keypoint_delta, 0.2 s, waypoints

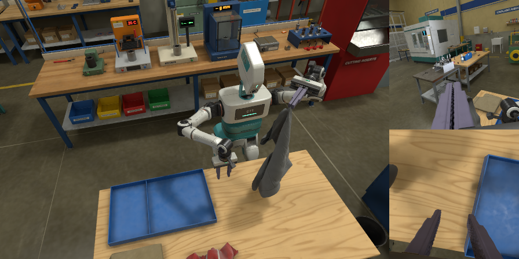R 115 1163 786, 0 100 0, -97 0 -25, 50. L 396 673 813, -63 14 -77, -77 0 63, 2. Base. Camera 1386, -3 70 71, 100 4 0

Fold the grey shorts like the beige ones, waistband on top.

R501501498499500500499500500 L501501497496499503503500497 B531500500
